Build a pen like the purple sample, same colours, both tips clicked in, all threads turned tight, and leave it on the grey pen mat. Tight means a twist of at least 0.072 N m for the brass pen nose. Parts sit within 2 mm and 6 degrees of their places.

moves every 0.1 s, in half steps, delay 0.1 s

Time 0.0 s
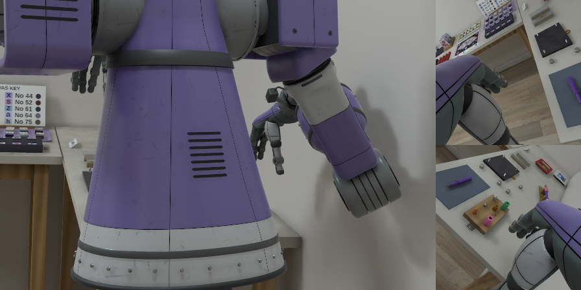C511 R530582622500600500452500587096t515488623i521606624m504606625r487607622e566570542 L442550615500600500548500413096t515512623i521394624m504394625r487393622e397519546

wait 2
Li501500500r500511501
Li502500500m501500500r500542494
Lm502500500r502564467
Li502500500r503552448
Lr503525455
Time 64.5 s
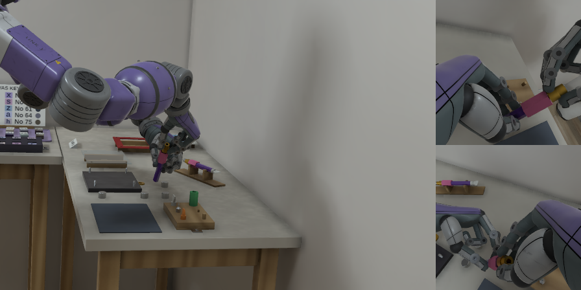C511 R475589679452578539586533540009t514533624i524557625m506556625r490543556e438551586 L472603690484545412404472503007t515465623i525443625m507442625r490458556e382568742

R499504496475596556500e510496529
R497504495475596556500t503511496
R497502495475594556500
R495502497475596556500
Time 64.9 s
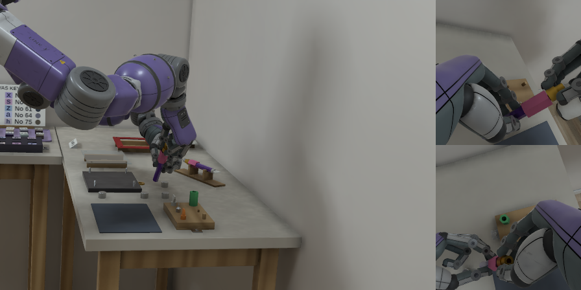C511 R475590679458568560569567473008t514533624i524557625m506556625r490543556e440551591 L472603690484545412404472503007t515465623i525443626m507443625r490458556e382568742

R495502497475596556500
R492502498477594556500e506498546
R492500500480586553500
R494498501486554534500
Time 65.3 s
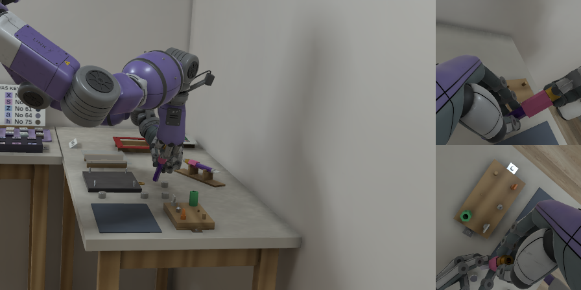C511 R475590679478566572503574433008t515533624i524557625m506556625r490543556e441551600 L472603690484545412404472503007t516465623i525443626m507443625r490458556e382568742

R498500502493518513500
hold
R500500500500500500500
hold
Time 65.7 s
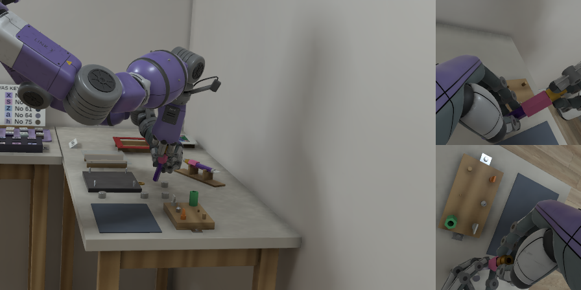C511 R475590679483567572485571431008t515533624i524557625m506556625r490543556e441551604 L472603690484545412404472503007t516465623i525443626m507443625r490458556e382568742

hold
Rt502507498i498495498m500496498
R500500502502496498500t501503499i499498499m500499499
R500500502503488495500t500499500i500501500m500501500
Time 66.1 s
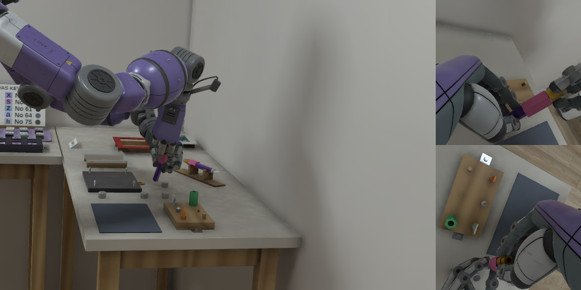C511 R475590679483567572485571431009t515533624i524557625m506556625r490543556e441551604 L472603690484545412404472503007t516465623i525443626m507443625r490458556e382568742

R502502500505476487500t500499500i501501500m500502500
R504500501513448470500t500499500i500502500m500502500
R506500501521422453500t500498500i500502500m500503500
R505500503522410448500t500496500i500504500m500505501
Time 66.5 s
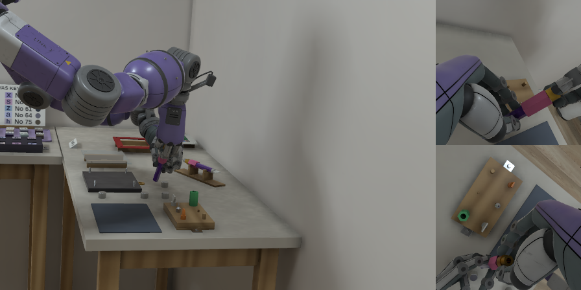C511 R475590679473565571516576437013t515531624i524559625m505558625r490543556e441551601 L472603690484545412404472503007t516465623i525443626m507443625r490458556e382568742

R505500503523406446500m500505501e496496452
R503498505524406446500t500499500m500505501
R503498507525404444500t500502500
R501498506524406446500m500504501
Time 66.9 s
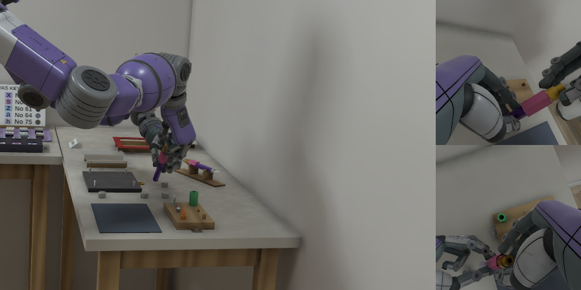C511 R475589679455569557576563483019t515528624i525563625m505561625r490543556e440550592 L472603690484545412404472503007t515465623i525443626m507443625r490458556e382568742

R499498506524406446500
R499498506523408446500
R497498505523406446500
R497498505524408448500
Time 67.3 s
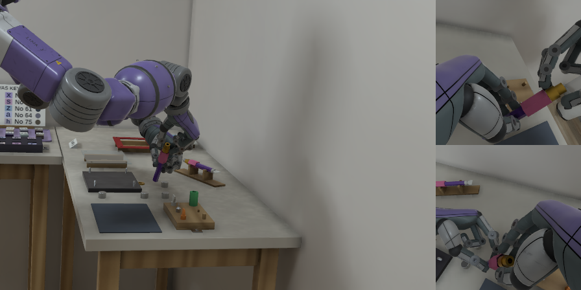C511 R475589680453581536583526550017t515530624i525563625m505562625r490543556e438551586 L472603690484545412404472503007t515465623i525443626m507443625r490458556e382568742

R495498505524406446500
R493498503525406444500
R493498503525404444500m500503502
R494500501523406446500m500502502
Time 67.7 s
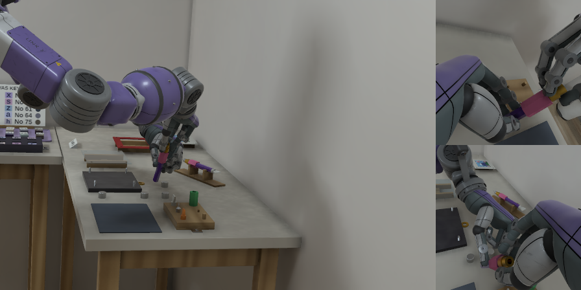C511 R475589680468592523533488594018t515530624i525563625m505562625r490543556e438551587 L472603690484545412404472503007t515465623i525443626m507442625r490458556e382568742

R494500501523406446500
R492502498523404444500e515486540
R493502496523406446500i500501500m500503501r500500501e517480541
R495500495523404444500m500500499e517478541
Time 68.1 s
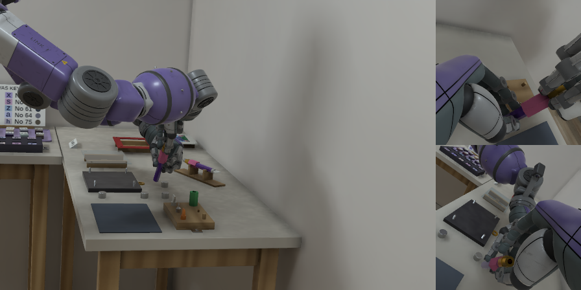C511 R474589680491596525459474587018t515530624i525563625m505564627r490543556e440551595 L472603690484545412404473503007t515465623i525443625m507442625r490458556e382568742

R495502495523404444500m500499499
R497502495523404444500i500501500m500500499r500499501
R499502496523406446500r500499501
R499502494523404444500
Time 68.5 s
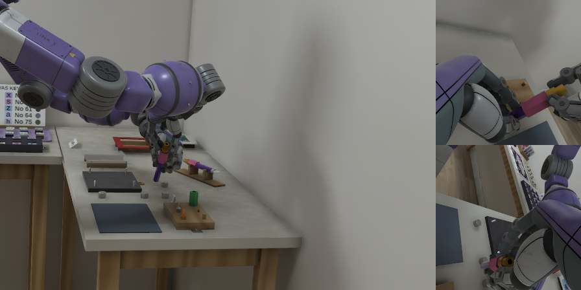C511 R474589679507591542406492533019t515530624i525564625m505564625r490542557e444546602 L472603690484545412404472503007t515465623i525443625m507442625r490458556e382568742

R501504494520412449500
R503502497513446468500r500500501
R500502500505480489500r500499504
R500500500t500499500i499500500m501500500r500499505
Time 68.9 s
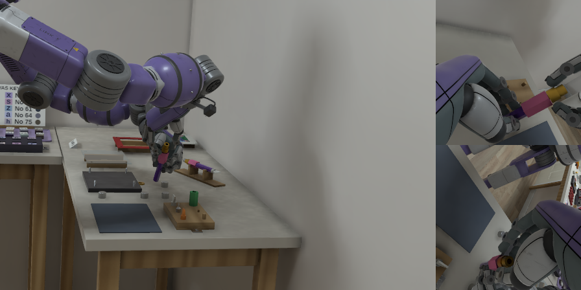C511 R474589679508582556403520484019t515530624i525564625m505564625r490542558e445543606 L472603690484545412404472503007t515465623i525443625m507442625r490458556e382568742

Rr500499505
Rt500502500i499497500m501497500r500499505
R498500500500502498500t500504500i500495500m500495500
R498500502499502496500i500495500m500495500
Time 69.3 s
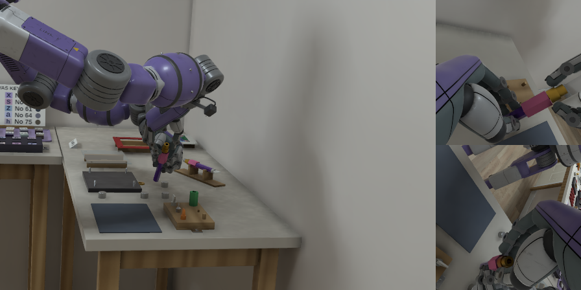C511 R474589679508582556403520484018t515530624i524563625m506563625r490540565e445543606 L472603690484545412404472503007t515465623i525443625m507442625r490458556e382568742

R498500502498502498500t500499500i500495500m500495500
Rt500498500i500495500m500499500e503494495
Ri500495500
R500500498500502502500
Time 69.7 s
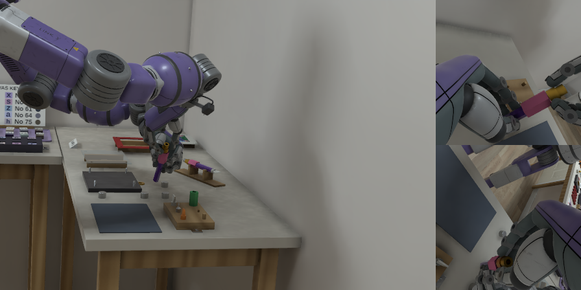C511 R474589679510583555403522485014t515529624i524557626m506559626r490540566e445543605 L472603690484545412404472503007t515465623i525443625m507442625r490458556e382568742

R500498500499508504500t500506499i499499499m500497499
R500500502495520511500t501508498i499498498m500496498r500500497
R499498504490550528500t501507499i499499499m500497499
R499498506482578545500i500498499m500496499r500500497
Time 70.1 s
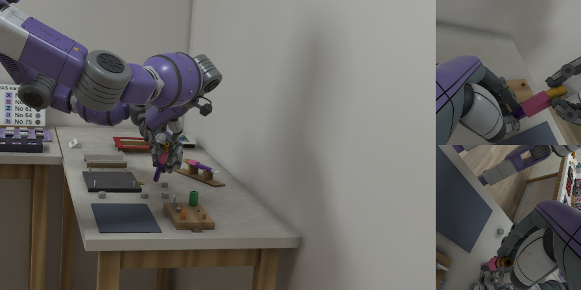C511 R473589679511585552401515497012t515531624i524556625m506558625r490540564e445543604 L472603690484545412404472503007t515465623i525443625m507442625r490458556e382568742

R501498504480592553500t501507499i499497500r500500497
R503498505480594553500t501508498i499496499m500495498
R503498505480594553500t502509498r500500497e487518466
R505500505479594555500t502510497i499495498m499494497r500501497
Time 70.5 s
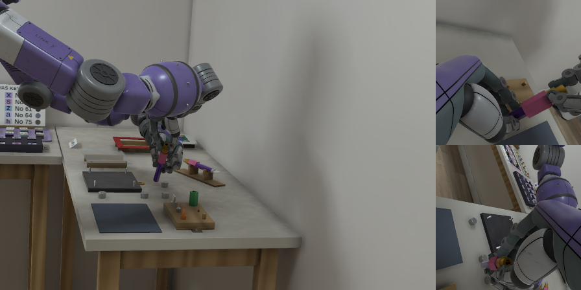C511 R474589680505594533421483559011t514531624i523556625m507558626r490540561e443548601 L472603690484545412404472503007t515465623i525443625m507442625r490458556e382568742

R505502503479596555500t502511497m499493497
R503504503479596555500r500501498
R506500501479596555500r500501498
R506502499479594555500t503511497e493500459
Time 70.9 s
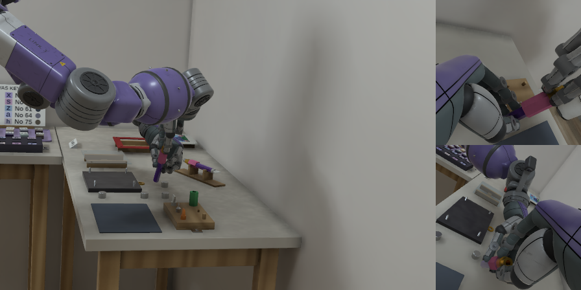C511 R474589680484596521489477597010t514531624i523555625m506558625r490541558e440551593 L471604690484545412404472503007t515465623i525443625m507442625r490458556e382568742

R504504499479596555500
R504504499479594555500r500501499
R502504498479596555500
R503504497477596554500
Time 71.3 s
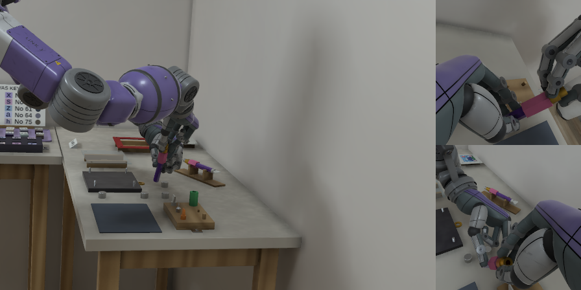C511 R475589680462589527559501581010t514532624i523556625m506558625r490542556e438551585 L471603690484545412404472503007t515465623i525443625m507442625r490458556e382568742

R501504496477598556500
R501504496479596557500
R499506496479596555500
R497506495477596554500
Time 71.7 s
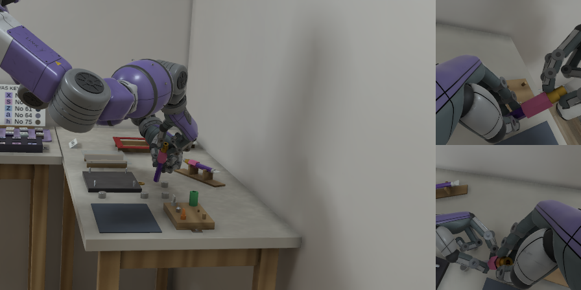C511 R475589680453576545588542521010t514532624i523556625m506558625r490543556e438551586 L472603690484545412404473503007t515465623i525443625m507442625r490458556e382568742

R497504495477594556500e510498539
R495502497477596556500
R495502497477596556500
R492502498480588553500
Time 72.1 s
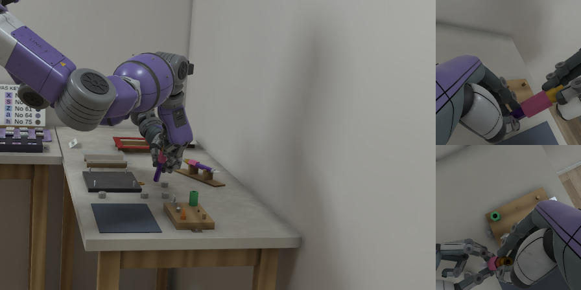C511 R475590679464567565557571458010t514532624i523556625m506558625r490543556e440552593 L472603690484545412404472503007t515465623i525443625m507442625r490458556e382568742

R494502499486558536500
hold
R498500502
hold
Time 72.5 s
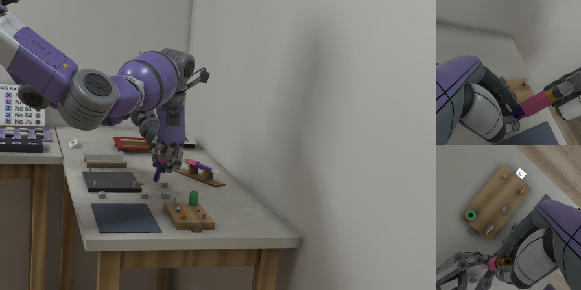C511 R475590679474566570523575438010t514532624i523556625m506558625r490543556e440552599 L472603690484545412404472503007t515465623i525443625m507442625r490458556e382568742

Rt502508498i499497499m500495498
Rt501503499i500499499m500498499
Rt500499500i500501500m500501500
Rt500499500i500501500m500502500
Rt500498500i500502500m500503500
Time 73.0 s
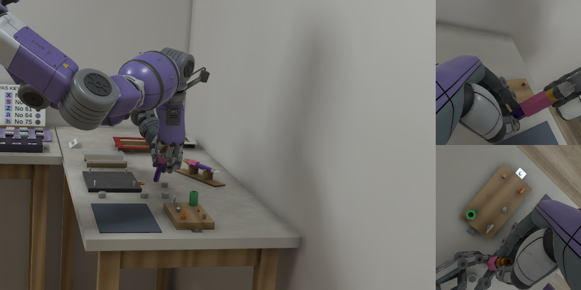C511 R474590679473566570524575438011t514531624i524556625m506558625r490543556e440552600 L472603690484545412404472503007t515465623i525443625m507442625r490458556e382568742

Rt500498500i500503500m500503500
Rt500495500i500508500m500507500r500499502
Rt501494500i500513500m500509500r500499505
Rt501496500r500498506
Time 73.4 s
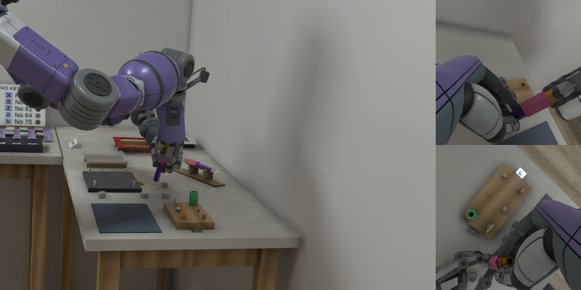C511 R474590679473566570524575438018t514528624i524560625m506562625r490542556e440552600 L472603690484545412404472503007t515465623i525443625m507442625r490458556e382568742

Ri500505500r500498506
R500496498r500499505
R504484491
R508468481r500500502
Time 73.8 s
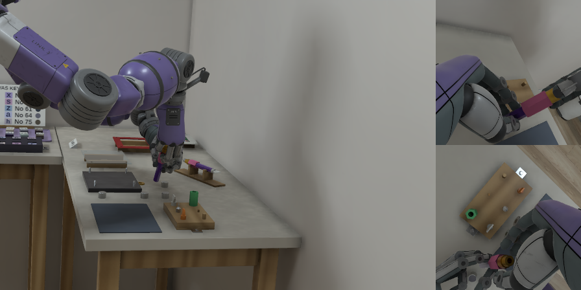C511 R474590679473566570524575438031t515524624i524570625m506569625r490540564e440552600 L472603690484545412404472503007t515465623i525443625m507442625r490458556e382568742

R509462477
R509466479r500500501
R505480489
hold
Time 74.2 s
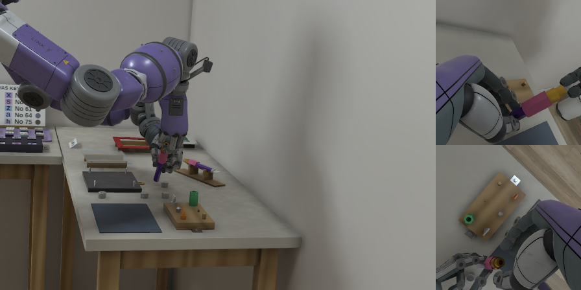C511 R476583675473566570524575438031t515524624i524570625m506569625r490540566e441550597 L472603690484545412404472503007t515465623i525443625m507442625r490458556e382568742

hold
R500500500
hold
Rt500496501i500505502m500496498
Rt500486502i498517503m499483486
Rt500473501i494528501m499477470
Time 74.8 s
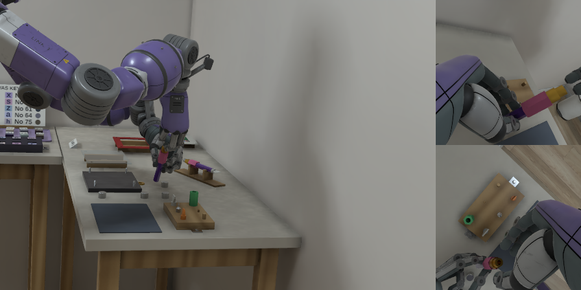C511 R476582674473566570524575438031t515523624i524571626m506569625r490540566e441549597 L472603690484545412404472503007t515465623i525443625m507442625r490458556e382568742

Rt500469498i493529497m500480459
Rt501477497i494519496m501492468
Rt500488497i496509497m501499481
Rm501499491
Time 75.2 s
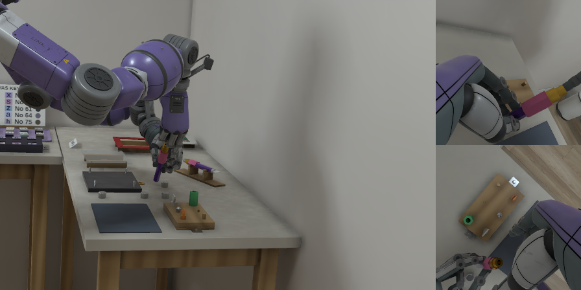C511 R476582674473566570524575438066t515492624i517602625m505544584r490540566e441549597 L472603690484545412404472503007t515465623i525443625m507442625r490458556e382568742

Rm500499495
R500500500500500498500t500506501i500498501
R495496505509498488500t500512501i500492502e496502483 L499496504498502500500
R491492512517494477500t500515501i500489502 L498494510495502497500
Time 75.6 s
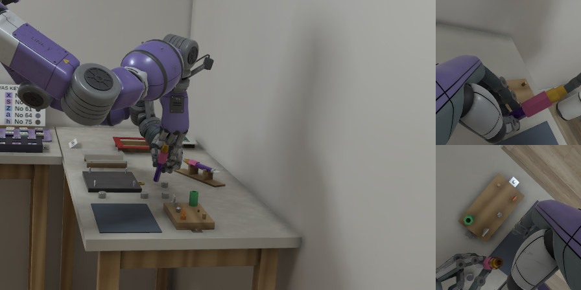C511 R476582675474566570524575438070t515489623i515605624m506544575r490540566e441549597 L472603690484545412404472503007t515465623i525443625m507442625r490458556e382568742

R486488517524488464500t500513500i500488501 L497490514493502494500
R481488522531486456500t500512500i500489500 L494490517491504494500
R480486524533486452500t500513500i500490500 L495484521490506492500
R483486523533486452500t500515500i500490500 L495482523490506492500
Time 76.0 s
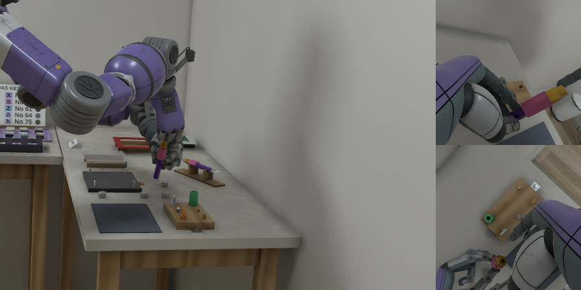C511 R474579678483559579546575453046t515506624i515591626m506544574r490540566e437554588 L471601692484541411403476507007t515465623i525443625m507442625r490458556e381568742

R485488523533484454500t500512500i500489500 L494482525488506489500
R485490523535484453500t500503500i500490500 L493482529486508489500
R485492523535486453500t500501500i500490500e453534465 L493480529484508488500
R485492523533486452500t500501500i500494500 L495478530484508488500
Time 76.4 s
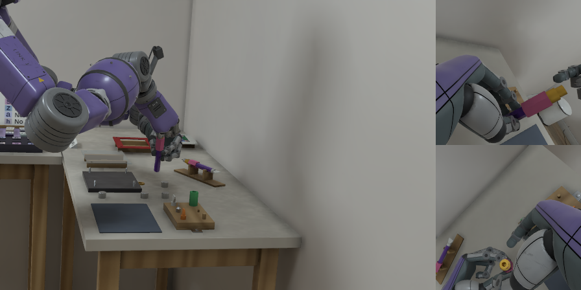C511 R471576684492543590575562478026t515520624i515578626m506544574r490540566e428561580 L470597698482535408402484513007t515465623i525443625m507442625r490458556e381568742

R486494524533486452500i500496500 L493480529486508489500
R490494524535486453500i500496499 L496480528488506491500
R493498523535486453500t500507499i500491498m500500498r500500498 L494484525488506491500
R493502523535486453500t500501500i500499500m501500500r500500501 L495486523488506491500
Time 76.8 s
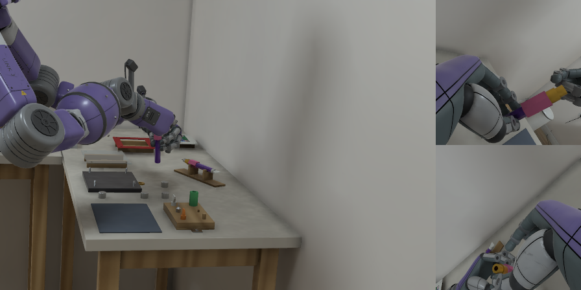C511 R468574689493522597594534499022t515521624i515572626m506544574r490540566e417568576 L468593704480526406402494519007t515465623i525443625m507442625r490458556e383568742

R495506523533486454500i500502500m500500501r500500501 L496488520491506494500
R497506522533486454500m500500501r500500501 L496488516493504494500
R498506516527488463500t500499500 L497492512493502494500
R497508512521492472500 L498494508495502497500
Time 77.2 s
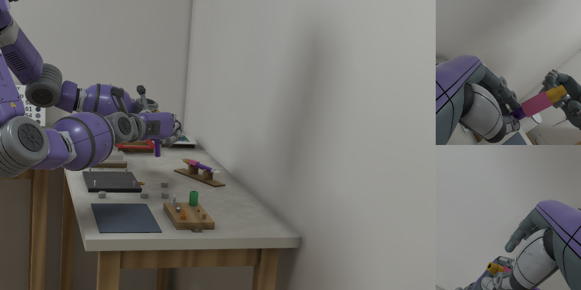C511 R467574694486502599599498514020t515523624i516571625m506543574r490540566e410575580 L467589708477521405403501523007t515465623i525443625m507442625r490458556e385567741

R499504506512496484500 L499496504
R500502502505498495500
hold
L500500500
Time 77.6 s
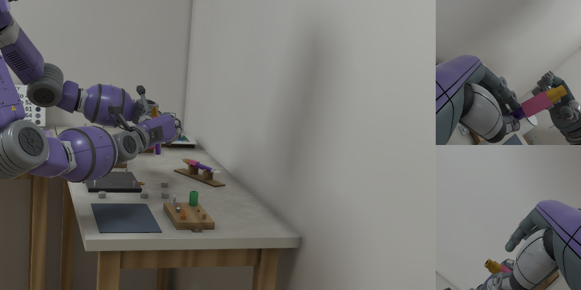C511 R466574696482494598597483517020t515522624i516571625m506543574r490540566e410577585 L467589709477519405403503524007t515465623i525443625m507442625r490458556e386567741

R500500502t500503500i499499500
R496498516500502502500t500504500i499497500
R493496529500504502500
R492494535500506502500t500504499i500497499
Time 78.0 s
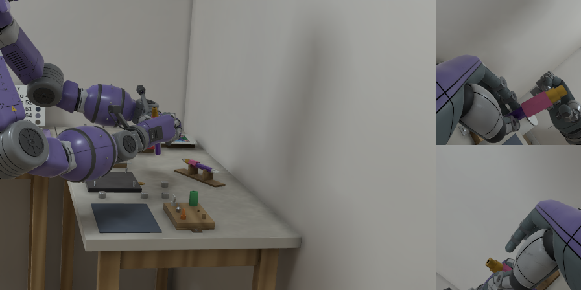C511 R466574698483494598597484516016t515525624i515570625m506543574r490540566e409577586 L467589709477519405403503524007t515465623i525443625m507442625r490458556e386566741

R493496531500506500500t501515496i502486496m500500498r500500498
R496498518500504500500t500502500i501498500m500501500r500500499
Rt501510498i502490498m500500499r500500498
Rt501509497i502491498m500500497r500500497
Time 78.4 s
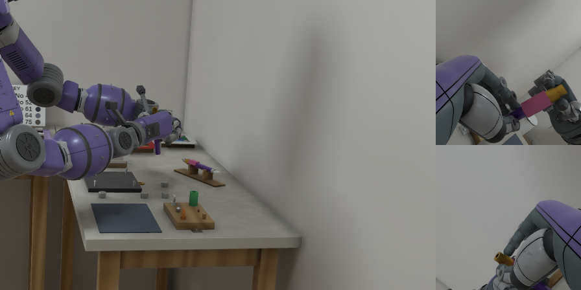C511 R465574703486494599598485513006t515532623i516563624m506544573r490540565e406580592 L467589710477519405403503524007t515465623i525443625m507442625r490458556e386567741

Rt500494501i499504501m500500501r500500501
Rt500499501i499502501
Rt501515496i501487496m500500501r500500501
R502498502t503531487i504472487m500500497r500500497
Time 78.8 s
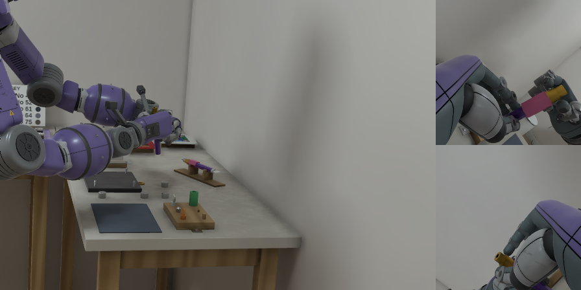C511 R465574703486494599598485513007t516531624i516563624m506544574r490540565e406580592 L467589709477519405403503524007t515465623i525443625m507442625r490458556e386566741

Rt504534483i506469484r500500497
R500500500i505469484m500500497r500500497
Rm500500497r500500497
Rt504532484m500500497
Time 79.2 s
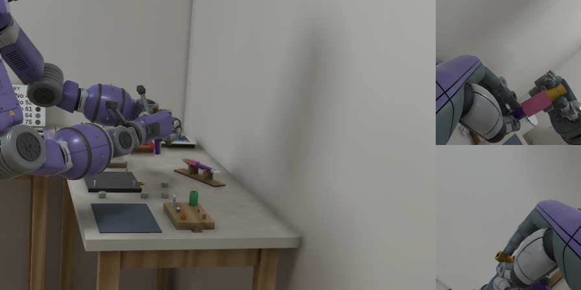C511 R465573703486494599598485513001t516536623i516560624m506544570r490540562e406580592 L467589709477519405403503524007t515465623i525443625m507443625r490458556e386566741

Rm500500497r500501497
Rm500500497r500501497
hold
Rm500500497r500501498
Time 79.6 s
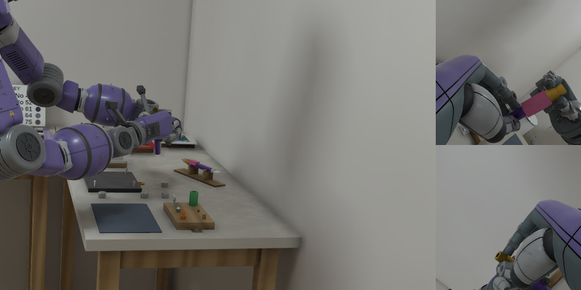C511 R465573703486494599598485513001t516536623i517560624m507544566r490541558e406580592 L467589709477519405403503524007t515465623i525443625m507442625r490458556e386566741

hold
hold
Rm500501499r500501499 Le500492508
Le500486516
hold
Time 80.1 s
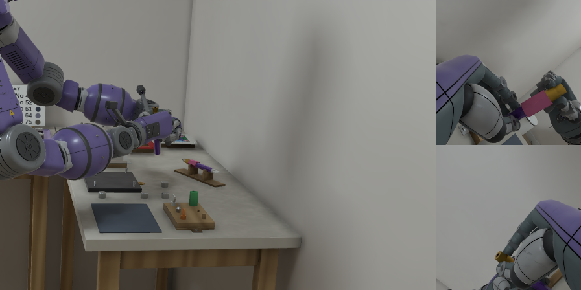C511 R465573703486494599598485513001t516536623i517560624m507544563r490542556e406580592 L467588709477519405403503524007t515465623i525443625m507443625r490458556e386566742

L498502502498488498500e472504514
L496500501497474493500
L492500500495466493500
L490500500494464492500
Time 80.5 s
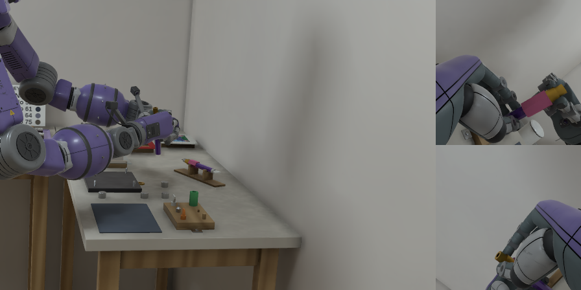C511 R465574703486494599598485513001t516536623i517560624m507545563r490543556e406580592 L467589710489518402401506512007t515465623i525443625m507442625r490458556e381566745

L492502500494464492500
L494502501495464493500
L492502498495464493500
L492502498495466493500
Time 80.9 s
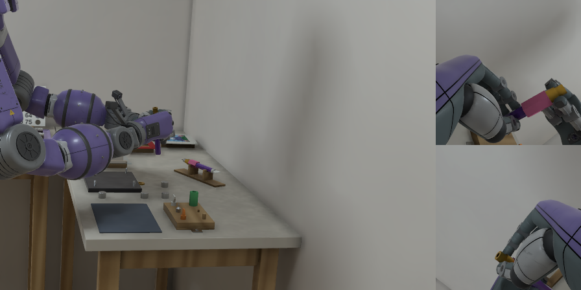C511 R465574703486494599598485513001t516536623i517560624m507545563r490543556e406580592 L466589710516514402402511485007t515465623i525443625m507442625r490458556e365573743

L493502496494466492500
L493502496494464492500
L493502496495464493500e452524456
L493500494495466493500e458522450
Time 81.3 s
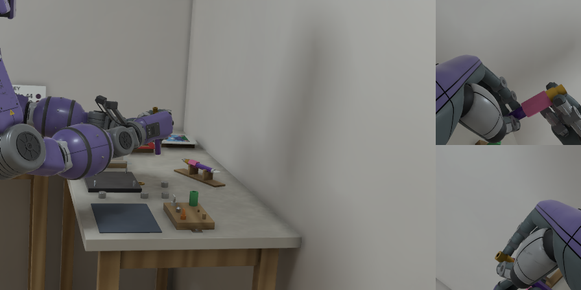C511 R465574703486494599598485513001t516536623i517560624m507545563r490543556e406580592 L466589709542509410410515460007t515465623i525443626m507442625r490458556e353578735

L495502495495466493500
L495502495494464492500
L493502494494464492500
L495500495495464493500
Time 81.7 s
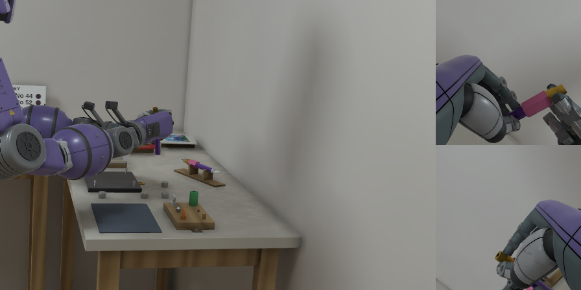C511 R465574703486494599598485513001t516536623i517560624m507545563r490543556e406580592 L466589709564503423424517437007t515465623i525443626m507442625r490458556e345583722

L495500495495464493500e490514397
L495502493495466493500
L497502495497476495500
hold
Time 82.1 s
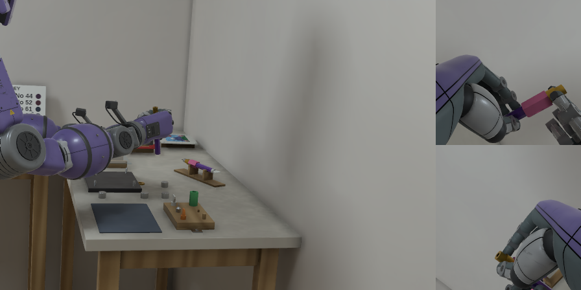C511 R465573703486494599598485513001t516536623i516560624m507545563r490543556e407580592 L465589709581498442443518420007t515464623i525443626m507442625r490458556e342587700

hold
hold
Rt504527487i505472486
Rt502512496i502488496
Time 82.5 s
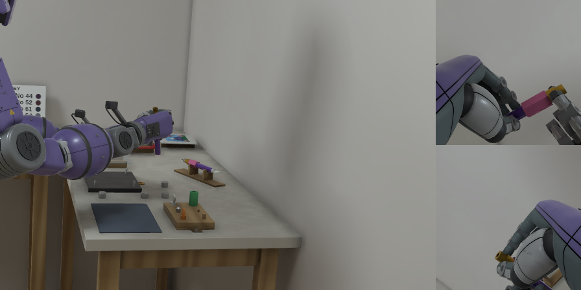C511 R465574703486494599598485513001t516536623i516560624m507545563r490543556e407580592 L465589709582498443445518419007t515464623i525443626m507442625r490458556e343587695

Rt500499500i500501500
Rt500499500
Rt500498500i500501500
Rt500498500i500501500
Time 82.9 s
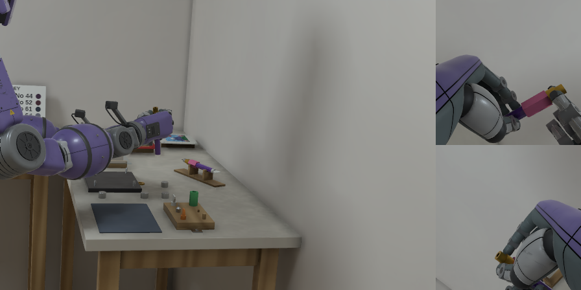C511 R465573703486494599598485513005t516534623i516563625m507545563r490543556e406580592 L465589709582498443445518419007t515465623i525443626m507442625r490458556e343587695

Rt500495500i500504500m500500501
Rt500488500i500509500m500499505r500498505
Rt500490501i499508500m500500506r500499505
Ri499504500m500500506r500499505
